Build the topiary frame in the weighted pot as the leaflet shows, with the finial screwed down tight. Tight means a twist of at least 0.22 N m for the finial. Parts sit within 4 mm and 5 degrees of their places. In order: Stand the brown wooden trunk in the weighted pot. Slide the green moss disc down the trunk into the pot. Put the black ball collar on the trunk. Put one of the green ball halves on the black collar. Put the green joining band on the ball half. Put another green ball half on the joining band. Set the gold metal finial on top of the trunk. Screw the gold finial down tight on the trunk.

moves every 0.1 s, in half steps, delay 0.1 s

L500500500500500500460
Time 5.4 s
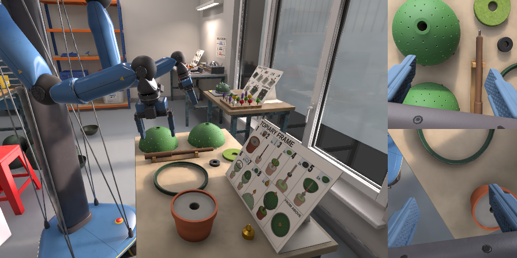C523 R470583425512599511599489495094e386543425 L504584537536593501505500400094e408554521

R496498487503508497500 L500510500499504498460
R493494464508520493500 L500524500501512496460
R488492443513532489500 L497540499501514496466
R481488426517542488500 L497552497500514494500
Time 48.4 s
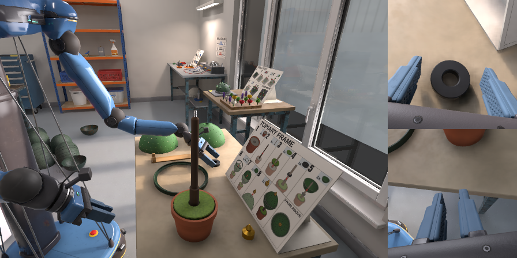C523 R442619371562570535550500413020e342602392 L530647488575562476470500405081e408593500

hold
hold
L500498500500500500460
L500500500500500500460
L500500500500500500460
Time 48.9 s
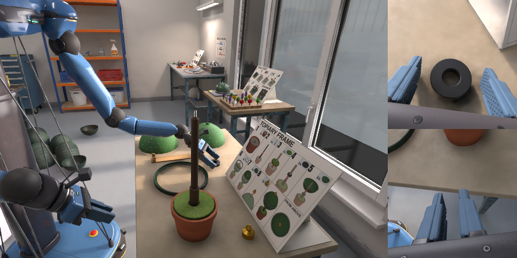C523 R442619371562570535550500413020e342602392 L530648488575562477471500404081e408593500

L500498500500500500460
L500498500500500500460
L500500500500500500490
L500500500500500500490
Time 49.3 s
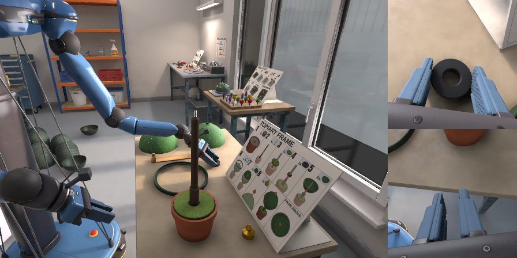C523 R442619371562570535550500413020e342602392 L530648488575562477471500404052e408593500

L500498500500500500490
hold
hold
L498500501
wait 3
L500494500
L502486499
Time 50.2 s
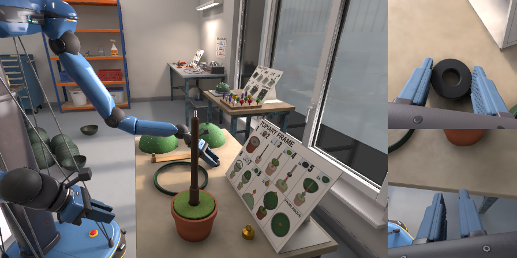C523 R442619371562570535550500413020e342602392 L530648488575562477471500404052e408593500

L500478500
L499468498
L498456492500504500500
L498444482500508500500
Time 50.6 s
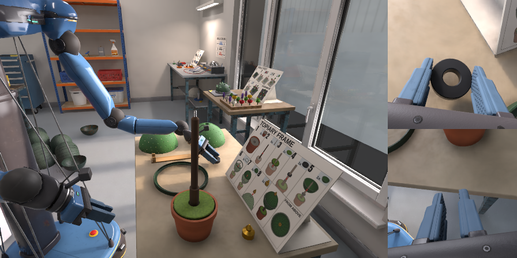C523 R442619371562570535550500413020e342602392 L530642488575562476470500405052e407593500

L497434463500514500500
L495426443500520500500
L490422430500524500500
L489420424498528501500
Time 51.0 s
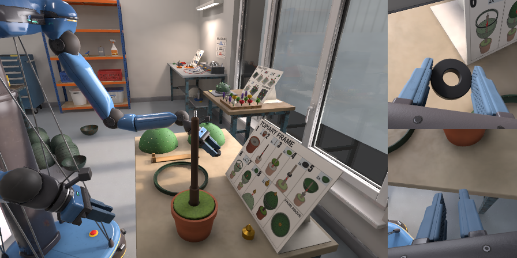C523 R442619371562570535550500413020e342602392 L529627478572562468459500409052e407593498

L487420420498530501500
L486418421500528500500
L482418424500528500500
L480418424500528500500
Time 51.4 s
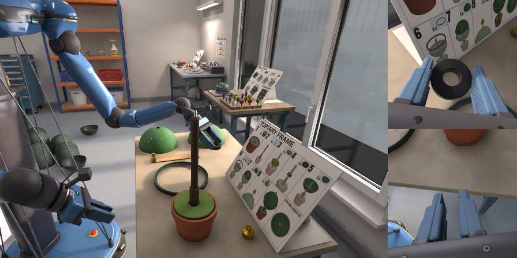C523 R442619371562570535550500413020e342602392 L526609461563562453441500420052e411591495

L478418425498528501500
L477418426498528501500
L473418427500526500500
L471418427500526500500
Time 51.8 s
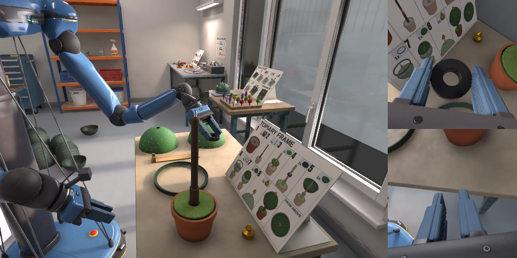C523 R442619371562570535550500413020e342602392 L521591444552562441425500434052e417587491

L469418428498526501500
L468418431500526500500
L466416431500524500500
L464418434500524500500
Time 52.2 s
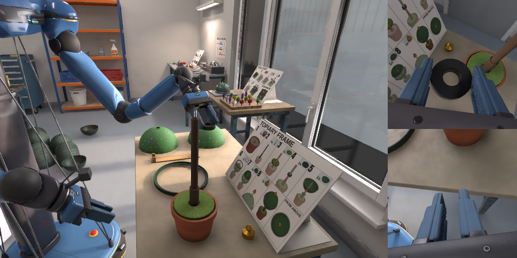C523 R442619371562570535550500413020e342602392 L514572428540562432414500450052e425581485

L461418435500524500500
L461418435498524501500
L459418435498522501500
L460420439500522500500
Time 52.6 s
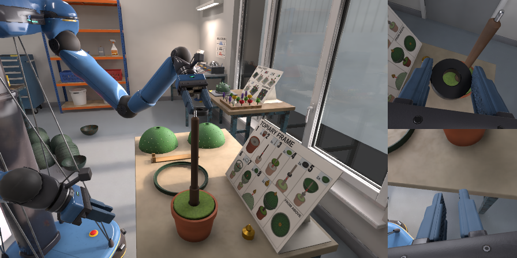C523 R442619371562570535550500413020e342602392 L505554414527561426406500466052e432572477

L465432448500518500500
L473448460500514500500
L485470480
hold
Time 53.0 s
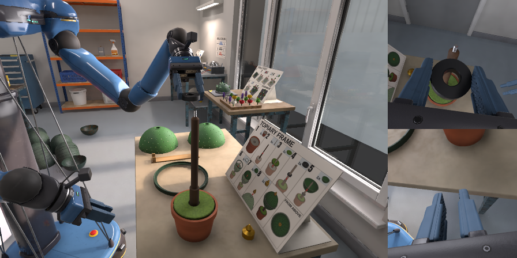C523 R442619371562570535550500413020e342602392 L498541403518562423402500478052e437563470

L501498502498500501500
hold
hold
L504502478
